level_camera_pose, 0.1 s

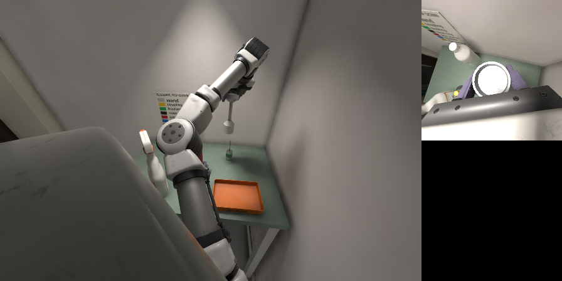R 91 209 639, -21 81 55, 94 2 34, 62. Base. Head 46 35. Camera 1479, 0 57 82, 100 0 0
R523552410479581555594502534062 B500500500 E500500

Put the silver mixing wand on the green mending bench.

R535559416487581557598502521053
